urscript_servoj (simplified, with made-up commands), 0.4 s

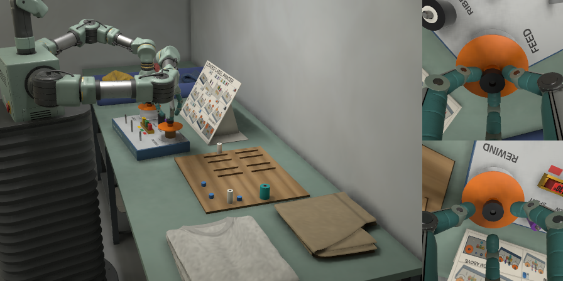R joints 87 22 -80 87 -136 122 129, 538 -86 159, 0 -1 -100, 27 96 -1, 50, tips 0 -33 146, 29 17 146, -29 17 147. L joints 103 31 -114 85 -103 89 -163, 562 190 133, 0 0 -100, -99 14 0, 28, tips 0 22 146, 18 -13 147, -19 -9 147. Torso joints 371. Base. Camera -271 -1832 866, 46 80 -40, 87 -50 0
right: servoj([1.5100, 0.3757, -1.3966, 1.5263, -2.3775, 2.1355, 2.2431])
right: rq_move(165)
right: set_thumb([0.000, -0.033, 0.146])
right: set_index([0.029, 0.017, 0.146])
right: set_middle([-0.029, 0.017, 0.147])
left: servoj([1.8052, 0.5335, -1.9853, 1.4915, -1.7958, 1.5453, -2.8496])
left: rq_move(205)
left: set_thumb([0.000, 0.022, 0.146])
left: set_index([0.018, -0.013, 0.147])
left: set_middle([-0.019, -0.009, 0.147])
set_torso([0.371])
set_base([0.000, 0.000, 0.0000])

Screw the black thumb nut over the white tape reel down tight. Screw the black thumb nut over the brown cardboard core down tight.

right: servoj([1.5368, 0.3816, -1.4072, 1.5295, -2.3440, 2.1253, 2.1374])
right: rq_move(164)
left: servoj([1.8566, 0.5336, -1.9744, 1.4892, -1.7756, 1.6015, -2.7738])
left: rq_move(174)
left: set_thumb([0.000, 0.033, 0.146])
left: set_index([0.028, -0.018, 0.147])
left: set_middle([-0.029, -0.016, 0.146])
set_base([0.000, 0.000, -0.0002])
